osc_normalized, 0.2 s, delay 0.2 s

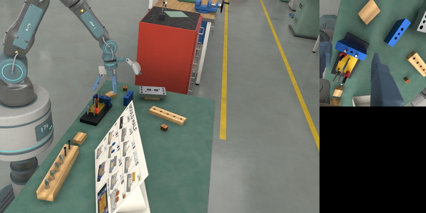R 427 239 110, 13 1 -99, 97 19 13, 90. Base. Camera 906 -1093 924, -14 83 -53, 97 23 11

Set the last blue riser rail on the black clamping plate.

[0.080, 0.178, -0.003, 0.024, -0.028, 0.431, -1.00, 0.000, 0.000, 0.000]
